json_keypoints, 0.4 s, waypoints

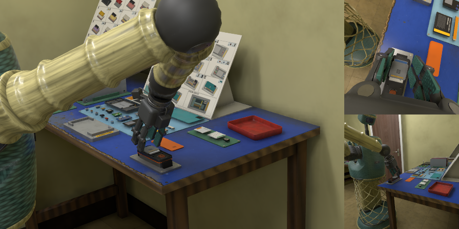R 509 10 62, -13 48 -87, 96 27 1, 44. Base. Camera 60 -1441 645, 32 89 -32, 93 -36 -6
{"arm": {"points": [524.3, -47.6, 166.2, 477.9, 1.4, 62.0, 539.4, 18.7, 62.3]}, "base": [0.0, 0.0, 0.000]}

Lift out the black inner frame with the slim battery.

{"arm": {"points": [522.5, -40.2, 181.0, 479.0, -1.2, 71.4, 540.5, 16.1, 71.7]}}
